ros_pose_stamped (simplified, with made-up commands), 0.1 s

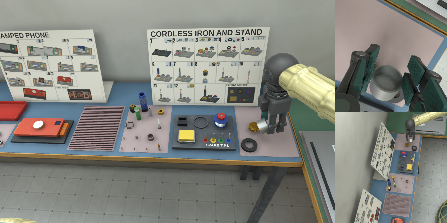R 796 -206 81, 9 -10 -99, -80 -60 -1, 47. Camera 181 -227 755, 54 39 -74, 52 -85 -7
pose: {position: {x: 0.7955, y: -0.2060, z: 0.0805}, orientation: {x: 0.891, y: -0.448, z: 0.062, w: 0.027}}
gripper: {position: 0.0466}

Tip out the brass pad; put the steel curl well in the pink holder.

pose: {position: {x: 0.7908, y: -0.2270, z: 0.0782}, orientation: {x: 0.875, y: -0.437, z: 0.186, w: 0.091}}
gripper: {position: 0.0367}
